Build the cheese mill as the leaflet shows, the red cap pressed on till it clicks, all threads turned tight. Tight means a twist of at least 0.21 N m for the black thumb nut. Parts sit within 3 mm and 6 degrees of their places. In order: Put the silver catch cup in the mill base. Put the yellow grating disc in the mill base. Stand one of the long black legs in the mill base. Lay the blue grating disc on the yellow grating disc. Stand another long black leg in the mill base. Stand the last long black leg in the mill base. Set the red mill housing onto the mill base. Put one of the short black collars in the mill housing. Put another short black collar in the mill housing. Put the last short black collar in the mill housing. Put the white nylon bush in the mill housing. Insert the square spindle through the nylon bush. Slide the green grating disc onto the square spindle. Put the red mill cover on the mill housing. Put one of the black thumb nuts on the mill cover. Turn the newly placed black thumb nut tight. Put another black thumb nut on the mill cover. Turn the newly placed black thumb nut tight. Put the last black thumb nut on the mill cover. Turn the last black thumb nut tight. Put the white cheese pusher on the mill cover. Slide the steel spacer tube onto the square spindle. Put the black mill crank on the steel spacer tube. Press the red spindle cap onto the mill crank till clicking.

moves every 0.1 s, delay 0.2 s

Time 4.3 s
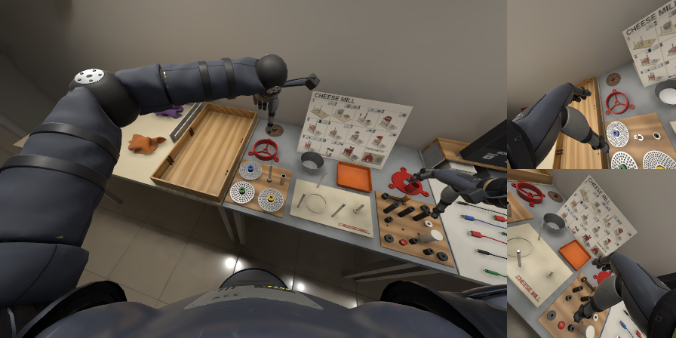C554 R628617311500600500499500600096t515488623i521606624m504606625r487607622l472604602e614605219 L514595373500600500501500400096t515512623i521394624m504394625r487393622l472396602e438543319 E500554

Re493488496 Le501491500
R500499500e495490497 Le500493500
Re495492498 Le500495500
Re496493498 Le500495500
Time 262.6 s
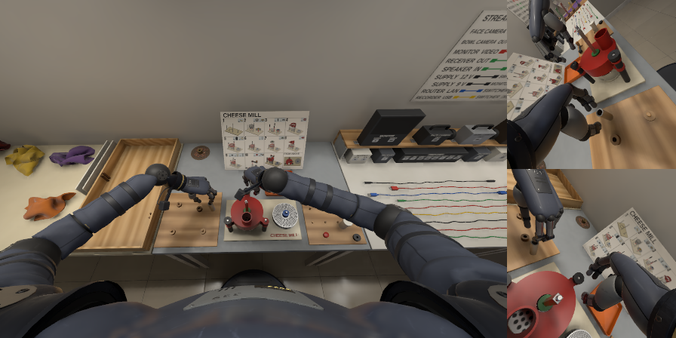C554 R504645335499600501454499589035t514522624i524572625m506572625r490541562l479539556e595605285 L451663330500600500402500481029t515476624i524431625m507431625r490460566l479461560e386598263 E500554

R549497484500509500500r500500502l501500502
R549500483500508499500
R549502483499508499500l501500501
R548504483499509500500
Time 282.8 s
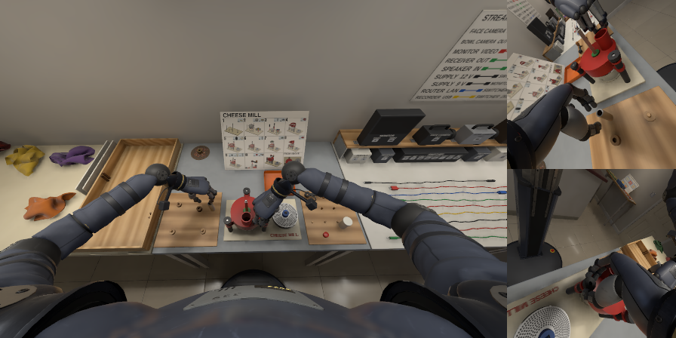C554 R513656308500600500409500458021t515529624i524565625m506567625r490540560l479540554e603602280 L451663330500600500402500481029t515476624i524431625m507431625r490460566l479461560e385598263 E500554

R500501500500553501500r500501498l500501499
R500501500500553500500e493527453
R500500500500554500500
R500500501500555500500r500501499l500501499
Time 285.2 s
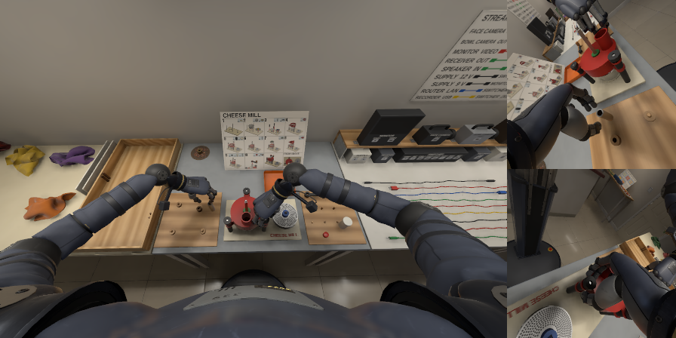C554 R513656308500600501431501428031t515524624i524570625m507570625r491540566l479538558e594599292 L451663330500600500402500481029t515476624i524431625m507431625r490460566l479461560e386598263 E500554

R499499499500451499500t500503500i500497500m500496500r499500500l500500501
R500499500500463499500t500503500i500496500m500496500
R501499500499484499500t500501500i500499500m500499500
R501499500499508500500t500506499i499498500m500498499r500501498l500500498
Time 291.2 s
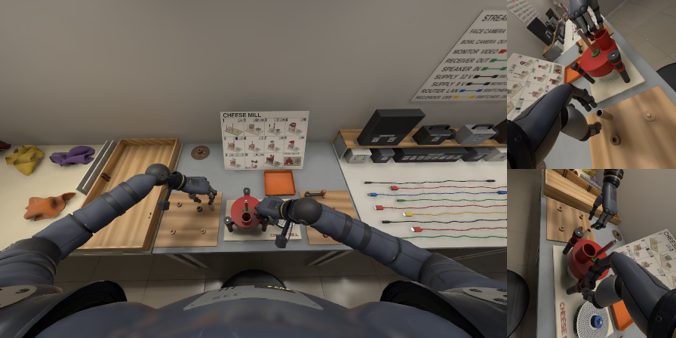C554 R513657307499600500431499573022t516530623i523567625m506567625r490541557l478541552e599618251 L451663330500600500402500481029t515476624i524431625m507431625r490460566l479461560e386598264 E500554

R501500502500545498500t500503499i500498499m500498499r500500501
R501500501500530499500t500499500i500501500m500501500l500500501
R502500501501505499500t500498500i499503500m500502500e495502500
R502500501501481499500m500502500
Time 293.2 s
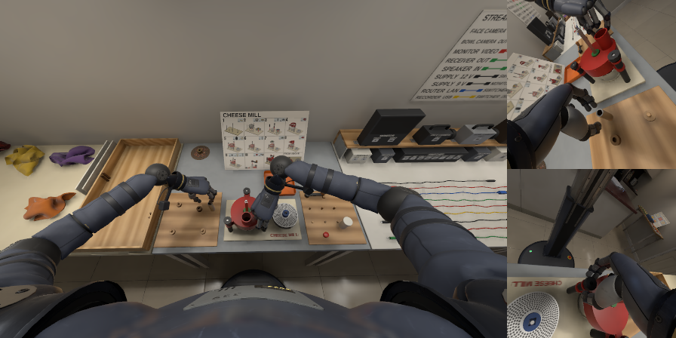C554 R513656308499600500471500404028t515525624i524568625m506569625r490540565l479539559e584596300 L451663330500600500402500481029t515476624i524431625m507431625r490460566l479461560e386598263 E500554

R500500500500489500500t500506499i500498499m500497499r500500499l500500499
R501500500500514500500t501514497i499494499m500493498r500500497l501500497
R502500500500535500500i499493499
R502500499499548500500t502512497m500493498r500500497l501501497e536507478
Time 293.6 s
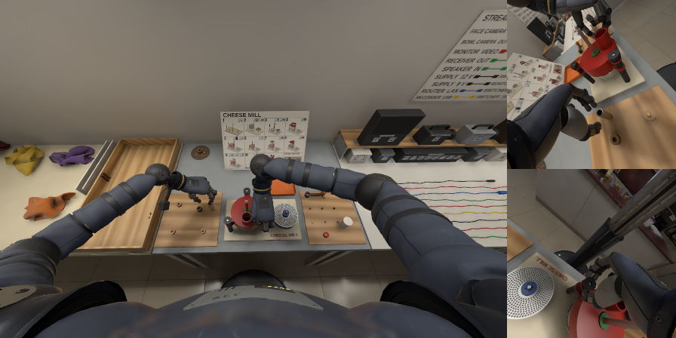C554 R513656308499600500504500400024t515529624i524567625m506568625r490540565l479539559e580595302 L451663330500600500402500481029t515476624i524431625m507431625r490460566l479461560e386598263 E500554

R501500499499554500500t502514496i499493498m500491497r500500497
R501500500500556500500l500500498
R501500500500556501500t502515496i499492498r500500497l500500498
R501500500500556501500l500500498
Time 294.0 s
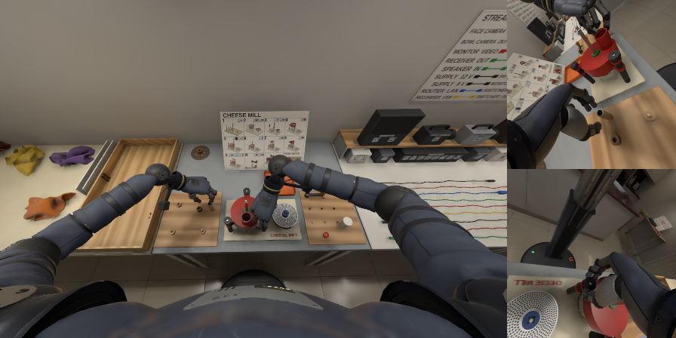C554 R513656308500600500438500422021t515530624i524566625m506567625r490540561l479540555e596599291 L451663330500600500402500481029t515476624i524431625m507431625r490460566l479461560e386598263 E500554

R501500500500555501500
R500500500500554501500t502514496m499490497r500501498l500501498e518516456
R500500501500553500500e506525451
R501500501501553500500
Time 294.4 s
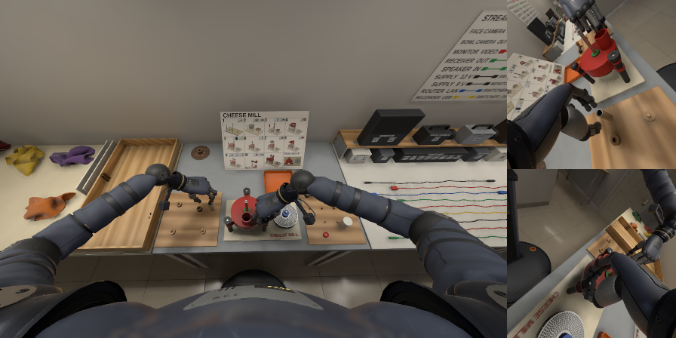C554 R513656308500600500400500493021t515531624i524566625m506568625r490540559l479540553e608603274 L451663330500600500402500481029t515476624i524431625m507431625r490460566l479461560e386598263 E500554

R501501501501554500500t501513496m500492497r500501499l500501499
R500501501500555500500
R501500502500556500500t500512496i499493498r499501499
R501500502500556499500t500511497i499494498m500493498
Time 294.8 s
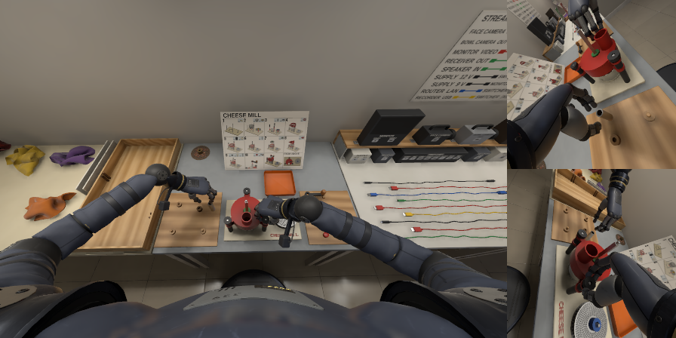C554 R513657307499600500426500567021t516530624i524566625m506567625r490541557l478541551e601617253 L451663330500600500402500481029t515476624i524431625m507431625r490460566l479461560e386598264 E500554

R501500501501549499500t500506498i499497499m500497499
R502500501501537499500t500501500i500501500m500501500r501500500
R502500501500522499500t500499500i500501500m500502500
R502500501500509499500i500501500
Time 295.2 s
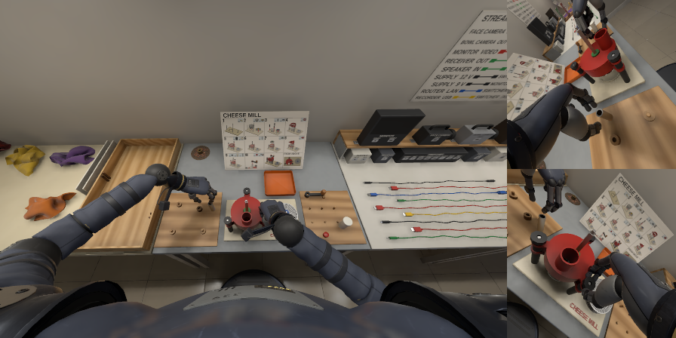C554 R513657307498600500493500600022t517529624i524566625m506567625r490542556l478541551e579628237 L451663330500600500402500481029t515476624i524431625m507431625r490460566l479461560e386598264 E500554

hold
Rm500499500
Rt499501500i500501500m499500500
R499500501500493500500t499499500i500503500m500502500
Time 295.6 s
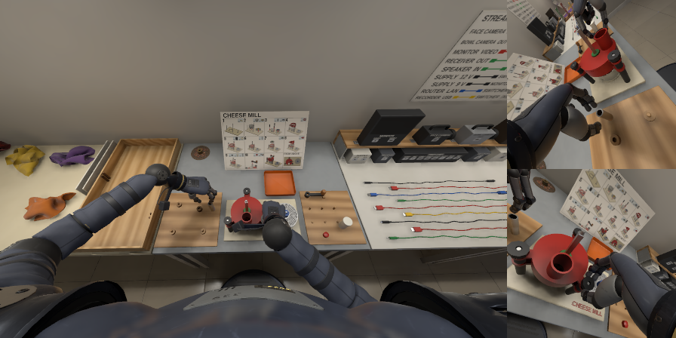C554 R513657307499600500506500600026t517526624i524568625m506568625r491542556l478541551e575628235 L451663330500600500402500481029t515476624i524431625m507431625r490460566l479461560e385598263 E500554

R499500501500481500500m500502500
R501500501501467500500t499499499i500501500
R502501501501454500500e557478533
R501500500500446500500
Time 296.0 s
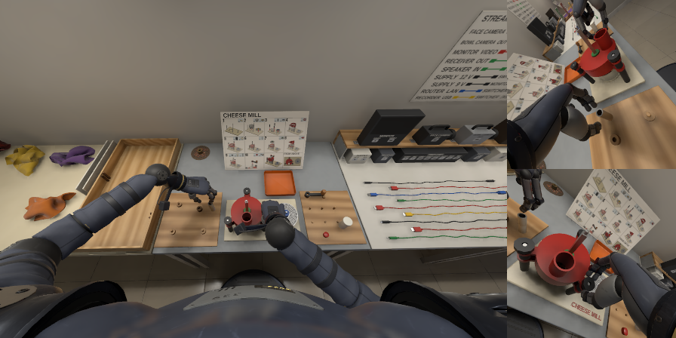C554 R513657308500600500487500599030t517525624i524570625m506569625r491542556l478541551e585626240 L451663330500600500402500481029t515476624i524431625m507431625r490460566l479461560e386598264 E500554

R501499500499444500500t500501500
R500499500499445501500t500499500r499500503l500499504
R500499500500446501500t500499501r499499504l500499503
R500499500500447501500m500501500
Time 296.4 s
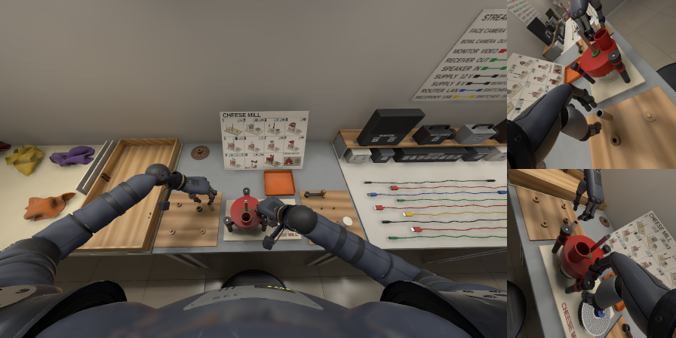C554 R513657308501600501420500560029t516525624i524570625m506570625r491542557l478541551e605612260 L451663330500600500402500481029t515476624i524431625m507431625r490460566l479461560e385598263 E500554

R501499501499447501500l501498503e497477544
R501500501499447501500t499499500r500500502
R500500500499445501500i499500500l501499503
R499499499499444500500m501500500r500500502
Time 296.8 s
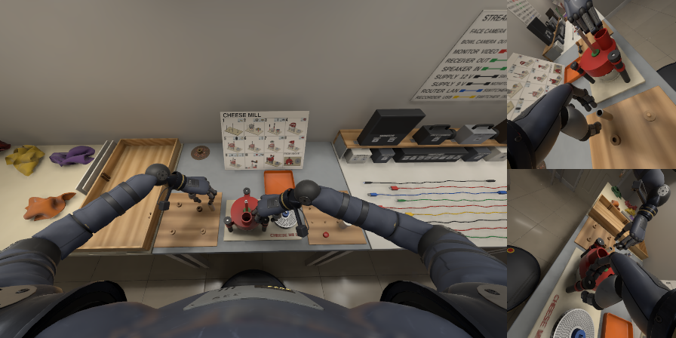C554 R514657308500600501401501485031t516524624i524570625m506570625r490541560l479539555e605601279 L451663330500600500402500481029t515476624i524431625m507431625r490460566l479461560e386598263 E500554

R499499500500444500500r500500502
R499499500500444500500t500502500i500499500r500499504l500500503
R499499500500444499500t500507499i500497500m500497500r500499502l500500501
R500499500500450499500t501512498i500494499m500495499r500500498l500501498
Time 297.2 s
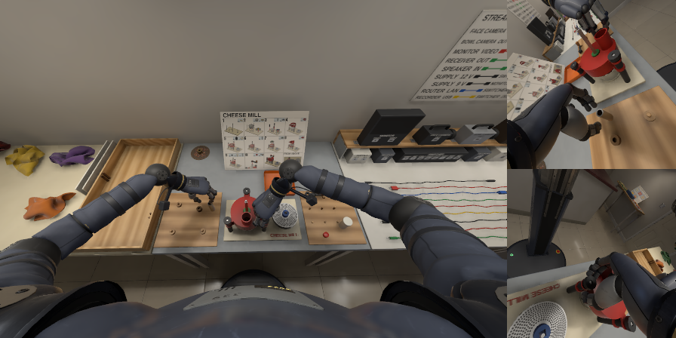C554 R514657308499600501444500417032t515523624i523571625m506571625r490541563l479539557e591598295 L451663330500600500402500481029t515476624i524431625m507431625r490460566l479461560e386598263 E500554

R500500500500461499500t501516496i499492498m499493498r500500497l501500497
R500500500500479499500t501510497i499495499r500500497l501501497
R500500499499504499500t500510497i499495499m500493498r500500497l501501498
R501500499499527500500i500495499l500500498
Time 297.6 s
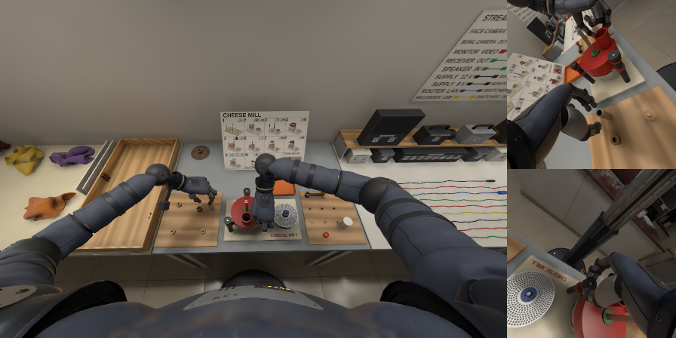C554 R514657308499600501507501400021t516531623i523566625m506568625r490540562l479539556e578595302 L451663330500600500402500481029t515476624i524431625m507431625r490460566l479461560e386598263 E500554

R501500499500544500500r500500497l500500498
R500500500500552500500r500501497l500500498e539507475
R500500500500555501500t500512497i499495499m500492498l500501498
R500500500500556501500t500513496m499491497r500501498l500501498
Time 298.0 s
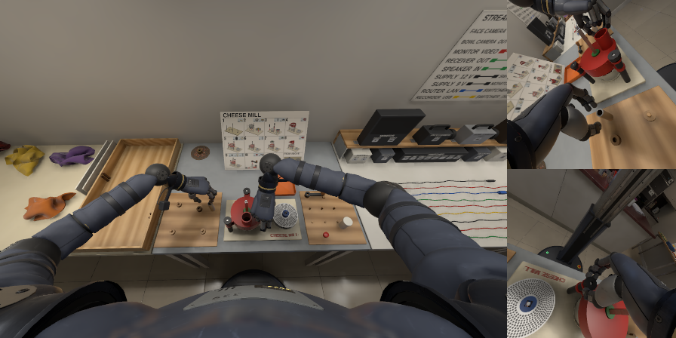C554 R513657308500600500462500407021t516531623i524566625m506568625r490540559l479540554e590598295 L451663330500600500402500481029t515476624i524431625m507431625r490460566l479461560e386598263 E500554

R500500501500556500500r500501498
R500500501500554500500i499494498l500501499
R500500502500552501500
R500500502500551501500m500491497r499501499
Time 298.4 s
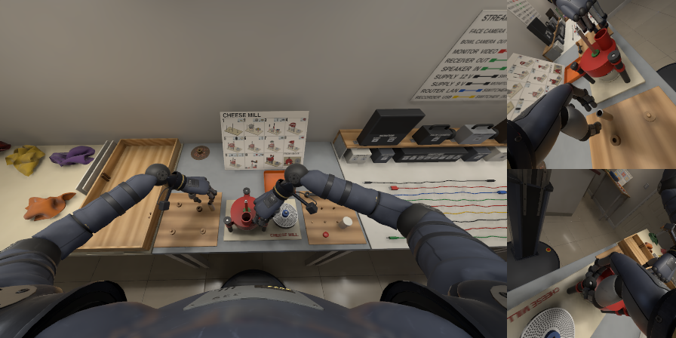C554 R513657308500600500406500466021t516531623i524566625m506568625r490542557l478541552e605601280 L451663330500600500402500481029t515476624i524431625m507431625r490460566l479461560e385598264 E500554

R500500502500552500500
R500500503501553500500
R501500503501554500500t498512496r500501500e475537450
R501500503500555500500
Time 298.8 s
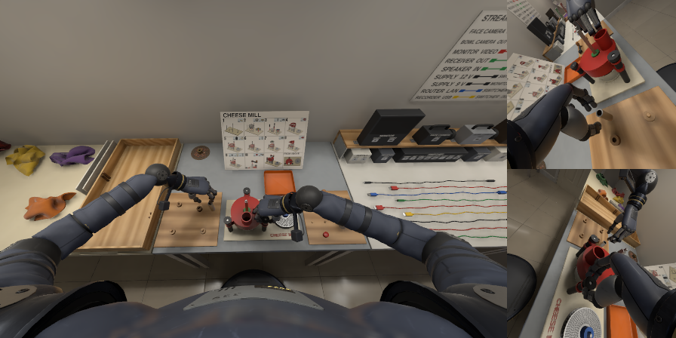C554 R513657307499600499409500542021t517531623i524566625m506568625r490542556l478542551e607609263 L451663330500600500402500481029t515476624i524431625m507431625r490460566l479461560e386598264 E500554

R501500503500556499500
R502500503500554499500t498509497i499496499m500495498
R503500503500544499500t499503500i500499500m500499500
R503500503501528498500t500499500i500502500m500502500e466510488
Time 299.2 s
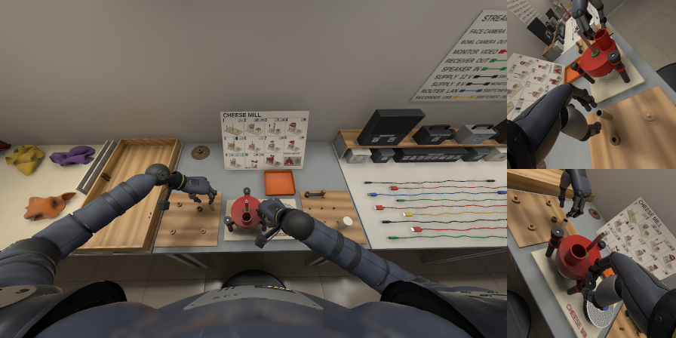C554 R513657307498600500468500595021t517530623i524565625m506567625r490543556l478542551e587625242 L451663330500600500402500481029t515476624i524431625m507431625r490460566l479461560e386598264 E500554

R503500502501503498500t500499500i500503500m500503500
R502501501500479499500i500503500m500503500
R501501501500460499500
R500501501500448499500i500499500
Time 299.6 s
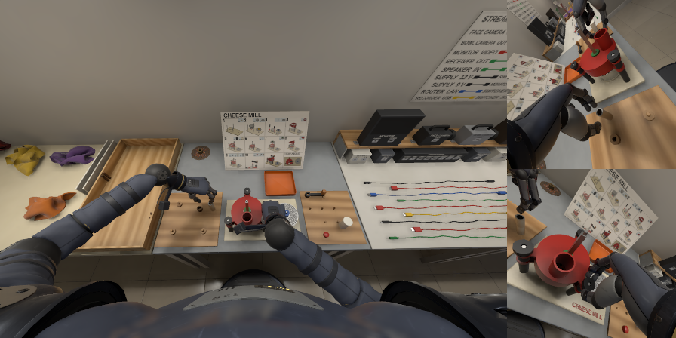C554 R514657308499600501494499600027t518526624i524568625m506569625r490543556l478542551e584626241 L451663330500600500402500481029t515476624i524431625m507431625r490460566l479461560e386598264 E500554

R500500500500444500500i500499500e556463548
R500500500500443501500t499503499
R501500500500444500500t499502499
R502500500500446500500
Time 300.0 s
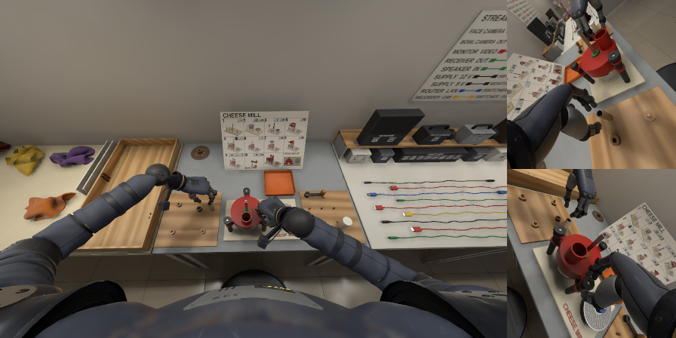C554 R513657308500600501428500569027t517527624i524568625m506570625r490543556l478542551e605612259 L451663330500600500402500481029t515476624i524431625m507431625r490460566l479461560e385598263 E500554

R501500500499446501500e503472546
R501500500499446501500
R500500500499445500500t500499500
R500500500499444500500i500497499
